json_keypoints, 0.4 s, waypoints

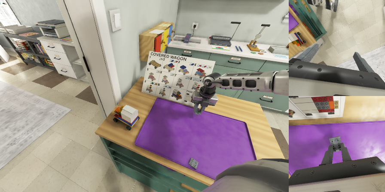R 382 -492 60, 0 0 -100, -60 -80 0, 24. L 359 291 422, 0 0 -100, 0 100 0, 110. Base. Head -24 42. Camera 116 -34 559, 68 -30 -67, -41 -91 0
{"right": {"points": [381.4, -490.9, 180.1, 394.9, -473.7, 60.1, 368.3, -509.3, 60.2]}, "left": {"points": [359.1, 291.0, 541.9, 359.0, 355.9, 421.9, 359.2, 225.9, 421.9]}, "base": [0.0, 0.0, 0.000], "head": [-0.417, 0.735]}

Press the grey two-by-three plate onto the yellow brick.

{"right": {"points": [435.2, -361.8, 221.8, 437.4, -351.9, 101.8, 432.5, -371.6, 101.9]}, "left": {"points": [359.1, 290.9, 542.1, 359.0, 355.9, 422.1, 359.2, 225.9, 422.1]}, "base": [0.1, 0.0, 0.000]}
